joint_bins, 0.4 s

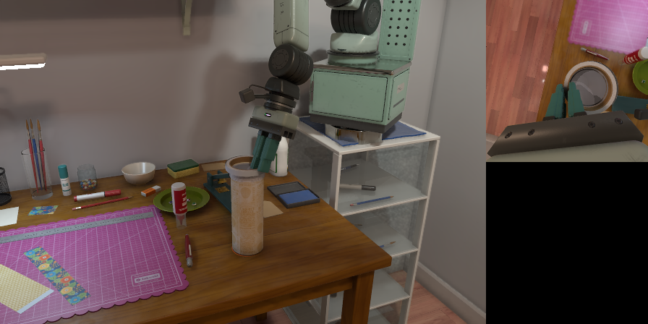R joints 9 56 21 97 -81 22 -93, 594 2 228, 40 -8 -91, -21 -98 0, 11. Camera 1295 439 573, -76 -53 -38, -56 83 -1

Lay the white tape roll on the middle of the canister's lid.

128 128 128 128 128 128 127 71
